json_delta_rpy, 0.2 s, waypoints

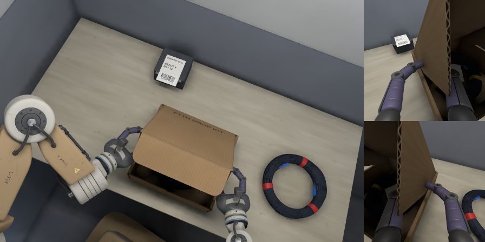R 522 -102 967, 78 48 -41, 53 -85 0, 1, tips 0 -9 145, 0 8 144. L 479 166 967, 90 -19 -40, -20 -98 0, 0, tips 0 8 145, 0 -8 145. Base. Camera 253 -13 1864, 34 11 -93, 53 -85 9

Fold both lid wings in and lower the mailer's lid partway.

{"right": {"position": {"x": 0.2, "y": 1.0, "z": -1.1}, "rotation": {"roll": 0.0, "pitch": 0.2, "yaw": 0.2}, "grip": 0.07, "thumb": {"thumb_x": 0.0, "thumb_y": -5.0, "thumb_z": 0.0}, "index": {"index_x": 0.0, "index_y": 5.0, "index_z": 0.0}}, "left": {"position": {"x": 0.1, "y": -0.5, "z": -1.8}, "rotation": {"roll": 0.0, "pitch": 0.3, "yaw": 0.2}, "thumb": {"thumb_x": 0.0, "thumb_y": -7.0, "thumb_z": -3.2}, "index": {"index_x": 0.0, "index_y": 12.4, "index_z": -5.2}}, "base": {"forward": 0.0, "left": -0.1, "turn_left": 0.0}}
